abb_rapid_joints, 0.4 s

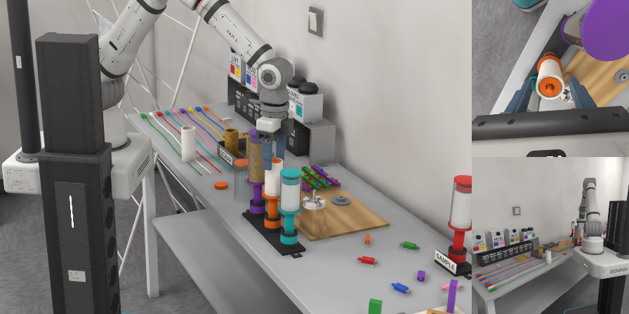R joints 111 31 99 0 50 -1, -132 -511 201, 1 0 -100, 94 -35 1, 60. Torso joints 518. Base. Camera -1940 -694 919, 92 14 -36, 15 -99 0
MoveAbsJ [110.7,30.8,99.0,0.5,50.2,-0.6], vmax, fine, tool0;
g_MoveTo 59.9;
Set_torso [517.6];
Set_base [0.0,0.0,0.0];

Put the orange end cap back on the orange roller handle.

MoveAbsJ [108.1,21.5,101.0,0.4,57.4,2.1], vmax, fine, tool0;
Set_base [0.1,0.0,0.0];
